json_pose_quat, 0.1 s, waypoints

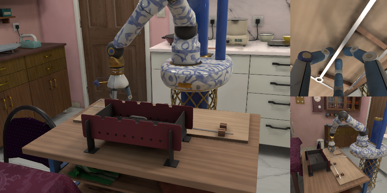R 382 -217 37, 0 1 -100, -100 -6 0, 22, tips 0 -19 146, 16 10 146, -16 9 147. Base. Camera 1452 349 482, -88 -36 -32, -37 93 -4
{"arm": {"position": [0.382, -0.217, 0.037], "rotation": [0.002, -0.728, 0.686, 0.002], "gripper": 0.022, "thumb": [0.000, -0.019, 0.146], "index": [0.016, 0.010, 0.146], "middle": [-0.016, 0.009, 0.147]}, "base": [0.000, 0.000, 0.000]}

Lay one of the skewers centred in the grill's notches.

{"arm": {"position": [0.382, -0.217, 0.034], "gripper": 0.023}}
